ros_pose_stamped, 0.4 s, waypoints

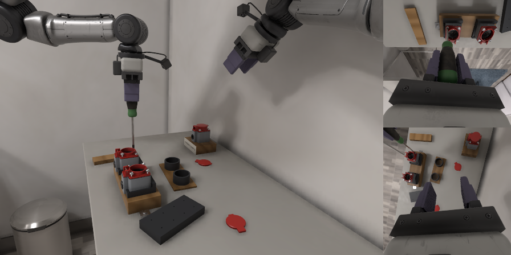R 294 -175 346, 29 60 -74, 91 -42 1, 50. L 225 104 249, -2 2 -100, -82 -57 1, 29. Base. Camera -353 -271 372, 91 30 -30, 33 -94 4
right_pose: {position: {x: 0.2937, y: -0.1753, z: 0.3457}, orientation: {x: -0.787, y: -0.502, z: -0.303, w: 0.190}}
right_gripper: {position: 0.0498}
left_pose: {position: {x: 0.2255, y: 0.1037, z: 0.2486}, orientation: {x: -0.886, y: 0.463, z: 0.016, w: 0.005}}
left_gripper: {position: 0.0288}
base: {forward: 0.0000, left: 0.0000, turn_left: 0.000}

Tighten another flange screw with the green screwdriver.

right_pose: {position: {x: 0.2936, y: -0.1757, z: 0.3459}, orientation: {x: -0.787, y: -0.502, z: -0.303, w: 0.190}}
left_pose: {position: {x: 0.2265, y: 0.1029, z: 0.2466}, orientation: {x: -0.556, y: 0.831, z: 0.008, w: 0.008}}
left_gripper: {position: 0.0000}
base: {forward: -0.0001, left: -0.0002, turn_left: 0.000}
